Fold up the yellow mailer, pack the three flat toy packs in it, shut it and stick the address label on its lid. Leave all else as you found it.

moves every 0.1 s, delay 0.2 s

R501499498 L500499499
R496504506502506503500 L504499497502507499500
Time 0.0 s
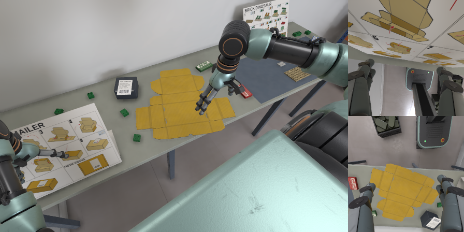C555 R539619350500600500416500446126t500425646i512574647m488574647e610562316 L383652301500600500584500555126t500575645i512426647m488426647e424618238 E467555

R489513517504516507500 L510500495505518498500
R483520525505524510500 L515500493507527498500
R480523526505528511500 L517500492509531499500
R477524525503529511500 L518500492509532499500
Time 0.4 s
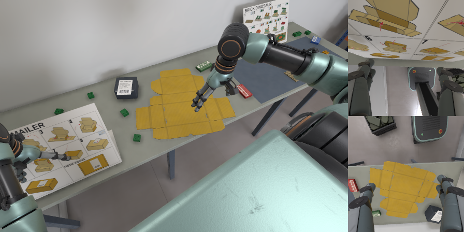C555 R533625358490599506406493467126t500425646i512574647m488574647e607577314 L388652300503600507596495529126t500575645i512426647m488426647e426621234 E467555

R475524522502529511500 L518501491509531499500
R472524519500530510500 L518500491510531500500
R470525515499530509500 L519500490511531501500
R466526510497530509500 L521500490511532502500
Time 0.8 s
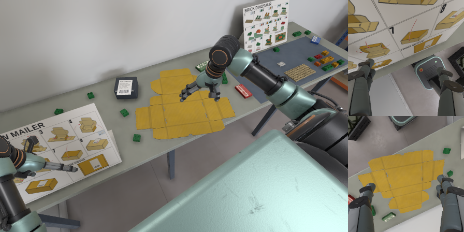C555 R522635368480597513403478509126t500425646i512574647m488574647e593600310 L396652297508598518598495483126t500575645i512426647m488426647e430625226 E467555

R463526505496529509500 L521501490511531503500
R459525501494528508500 L521500490511530503500
R455525496493527507500 L522500489511530503500
R453524491493525505500 L522500489512530504500
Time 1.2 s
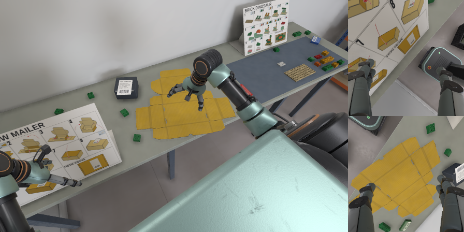C555 R506647371474595515418470550126t500425646i512574647m488574647e571617305 L405652294515595529582505442126t500575645i512426647m488426647e434628216 E467555

R453523487493522504500 L522501488513530505500
R454521483492519504500 L519500490511524505500
R454520481492517503500 L511500494506513503500
R463516484494513502500
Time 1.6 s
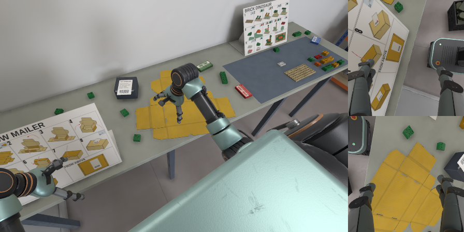C555 R489656366473595513437472573126t500425646i512574647m488574647e547625296 L413653290520591536556520420126t500575645i512426647m488426647e440630206 E467555

R480508491
R495501497 L500499500
R502498499500500500500
hold
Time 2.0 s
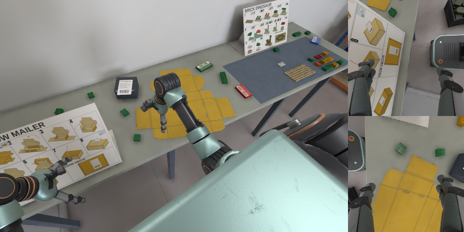C555 R479660362473596511447476581126t500425646i512574647m488574647e537626292 L414653290521591537553521418126t500575645i512426647m488426647e440630206 E467555

R501499500
hold
hold
hold
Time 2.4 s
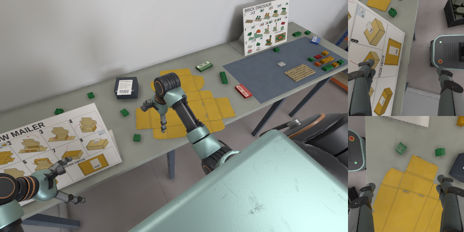C555 R479660362473596510447476581126t500425646i512574647m488574647e537626292 L414653290521591537553521418126t500575645i512426647m488426647e440630206 E467555

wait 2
R501498498 L501498498
hold
L501499499
R501499499
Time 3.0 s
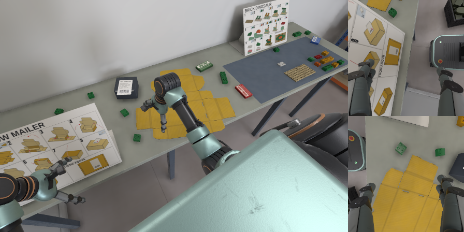C555 R479660362473596511447476581126t500425646i512574647m488574647e537626292 L414652290521591537553521418126t500575645i512426647m488426647e440630206 E467555

hold
R499499500 L501498498
R483495506499495501500 L507494488
R464489512498490503500 L515490476
R452485513497486503500 L519488470
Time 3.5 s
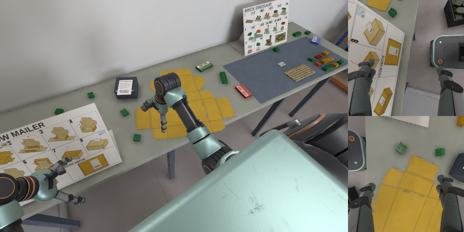C555 R479660362473596510446476581126t500425646i512574647m488574647e535625293 L414652289521591537553521418126t500575645i512426647m488426647e441630204 E467555

R449486510498485503500 L519488470
R449486506498484503500 L513492480
R449486503499484503500 L507496491
R450486499499483503500
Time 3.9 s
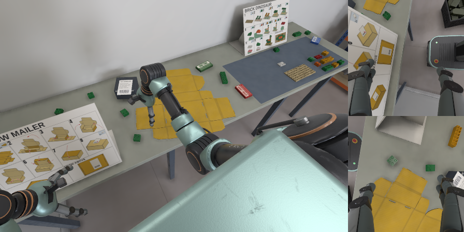C555 R456654367467595499430477568126t500425646i512574647m488574647e519616303 L422647277520591537554521418126t500575645i512426647m488426647e445630194 E467555

R450486496499482503500 L500500500
R451485491500481503500
R453485487501481503500
R471490490501487502500
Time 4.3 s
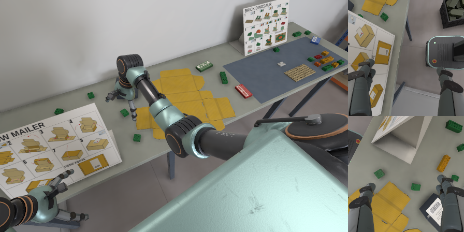C555 R437649366466593490418475551126t500425646i512574647m488574647e504602310 L422647277521591537553521418126t500575645i512426647m488426647e445630194 E467555

R489494495500495501500
hold
hold
hold
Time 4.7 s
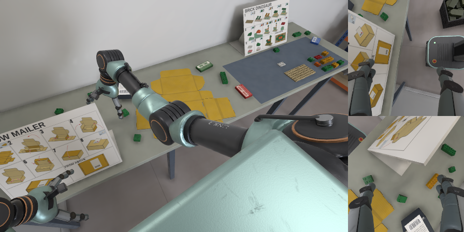C555 R427646363466593485411473538126t500425646i512574647m488574647e500596312 L422647277521591537553521418126t500575645i512426647m488426647e445630194 E467555

hold
B501498497
B506492488
B512483475
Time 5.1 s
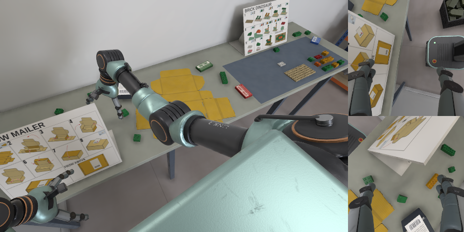C555 R427646363466593485411473538126t500425646i512574647m488574647e500596312 L422647277521591537553521418126t500575645i512426647m488426647e445630194 E467555

B519473460
L504499505499500500500 B524465447
B529457437
B532451429
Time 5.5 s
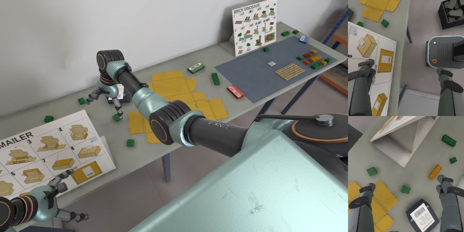C555 R427646364466593485411473538126t500425646i512574647m488574647e500596313 L423647278521591537554521418126t500575645i512426647m488426647e446631196 E467555

B533448424
B533447421
B532449424
B530452429
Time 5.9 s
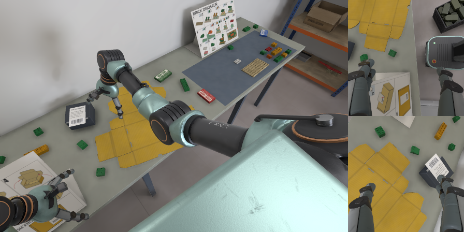C555 R427646363466593485411473538126t500425646i512574647m488574647e500596312 L423647277521591536554520418126t500575645i512426647m488426647e446630194 E467555

B528456435
B524464445
B519472457
B514481470
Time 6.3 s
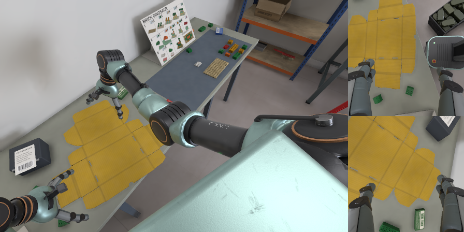C555 R427646363465593485412473538126t500425646i512574647m488574647e502597313 L422647276521591536553520418126t500575645i512426647m488426647e445630196 E467555

B507491486
R499498496
hold
hold
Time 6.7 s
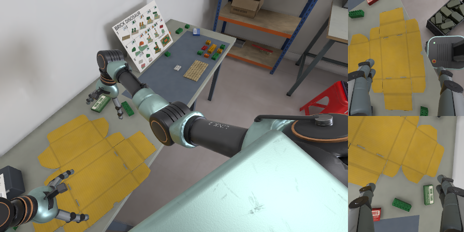C555 R427646362465592485412473538126t500425646i512574647m488574647e499597310 L422647276521591536553520418126t500575645i512426647m488426647e445630193 E467555

hold
hold
hold
hold
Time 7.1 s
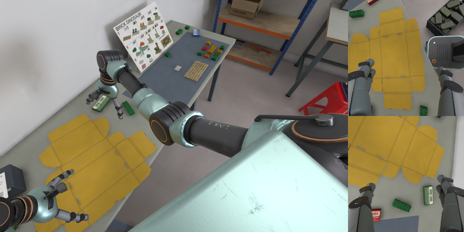C555 R427646363465593485412473538126t500425646i512574647m488574647e500596312 L422647277521591537554521418126t500575645i512426647m488426647e445630195 E467555

hold
hold
hold
R501500500 L501500500
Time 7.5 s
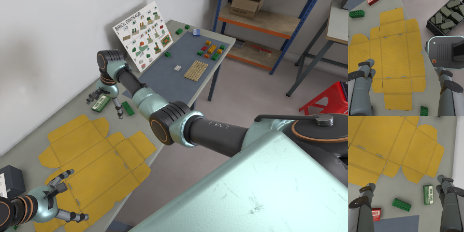C555 R427646363465593485412473538126t500425646i512574647m488574647e500596312 L422647277521591536554521418126t500575645i512426647m488426647e445630194 E467555

R501505500e500504501 L501505500e499506501
R501513499e500513501 L501513499e499515501
R501521499e500520501 L501521499e500521501
R501525499e500521501 L500526500e501522500
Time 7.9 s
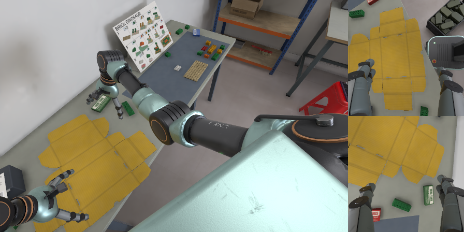C555 R427646363465593485412473538126t500425646i512574647m488574647e500597312 L422648277521591537554521418126t500575645i512426647m488426647e445632194 E467555

R501526499e500521501 L501526500e501522499
R501522499e500520501 L501522499e500521500
R501519499e500520501 L501520499e499521501
R501518499e500519501 L501519499e499521502
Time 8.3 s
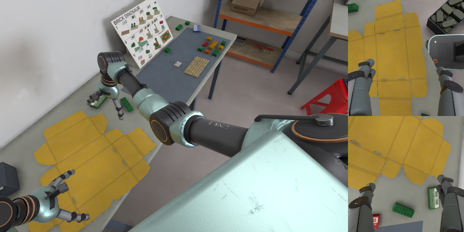C555 R427648363466593485412473538126t500425646i512574647m488574647e500598312 L422649277521591536554520418126t500575645i512426647m488426647e446631193 E467555

R501515499e499520501 L501516499e498522503
R501508500e499514501 L500508500e497516504
L500501500
hold
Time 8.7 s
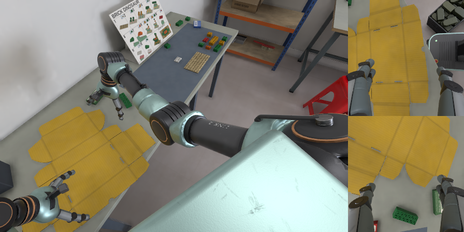C555 R427647363465593485412473538126t500425646i512574647m488574647e500597312 L422648277521591536554520418126t500575645i512426647m488426647e445631194 E467555

hold
hold
E501500
E514502
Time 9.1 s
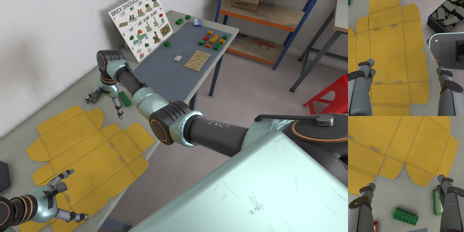C555 R427646363465593485412473538126t500425646i512574647m488574647e500596312 L422647277521591536554521418126t500575645i512426647m488426647e445630194 E467555

R501499499 E542506
E575512
E602516
E613518
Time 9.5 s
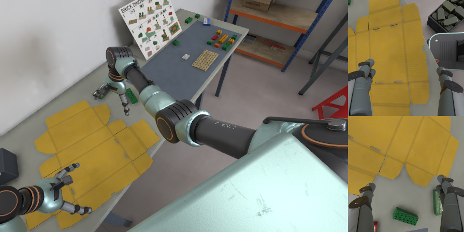C556 R452646375463593492420473553126t500425646i512574647m488574647e514596311 L432647291527591532538520410126t500575645i512426647m488426647e439630205 E477556

E601516
E571511
hold
hold
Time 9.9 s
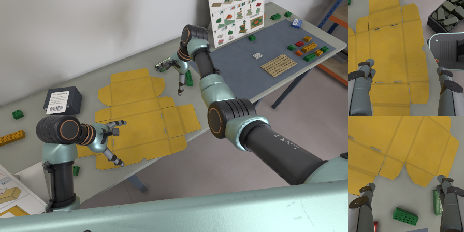C560 R511644383463593506447473580126t500425646i512574647m488574647e544595301 L460646314538591519500520402126t500575645i512426647m488426647e434629232 E500560

hold
hold
hold
hold
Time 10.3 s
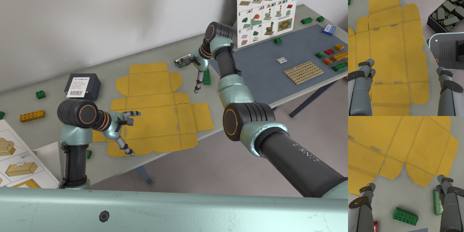C560 R516644383463593508450473582126t500425646i512574647m488574647e546595299 L463646315538591518497520402126t500575645i512426647m488426647e434629234 E502560

R496516500 L493501518500501502500
R493530501500499500500 L486504537501501504500
R495525501 L481505547501501505500
R499508501 L480505545501501505500
L479504542501500504500
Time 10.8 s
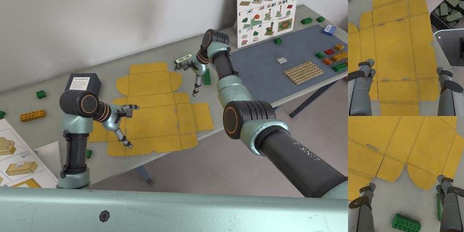C560 R515653383463593507449474582126t500425646i512574647m488574647e546593300 L457648330534592518494521402126t500575645i512426647m488426647e431628246 E502560

L476504542502499504500
R500498498 L475504540502499505500
L473504541502499505500
L472504540501498504500
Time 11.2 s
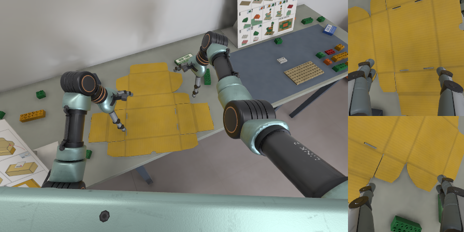C560 R515653383463593507449473582126t500425646i512574647m488574647e546593300 L447650348528594519493522403126t500575645i512426647m488426647e425624261 E502560

L470504538501498504500
L469503535502498504500
L468503534502497504500
L465504534502497504500
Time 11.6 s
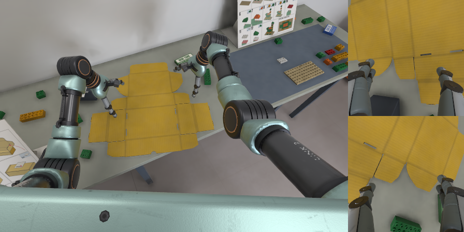C560 R515653383463593507449473582126t500425646i512574647m488574647e546593300 L436652362523595520494522403126t500575645i512426647m488426647e421618273 E502560

L467504531502497503500
L479502519
L493499505501499501500
L500498499
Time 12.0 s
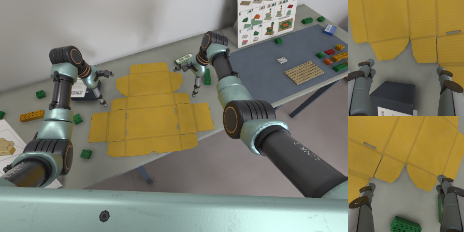C560 R515653383463593507449473582126t500425646i512574647m488574647e546593300 L423654374519595523497524403126t500575645i512426647m488426647e418612282 E502560

hold
hold
hold
hold
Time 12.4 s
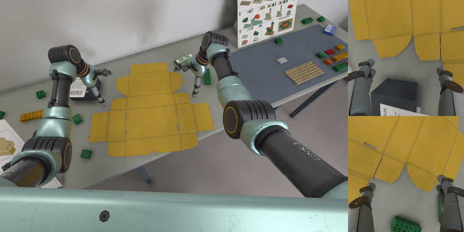C560 R514653383463593507449473582126t500425646i512574647m488574647e546593300 L423654375518596523497524403126t500575645i512426647m488426647e417612282 E502560

hold
hold
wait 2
R500511498 L502511498
R500522498 L503522498
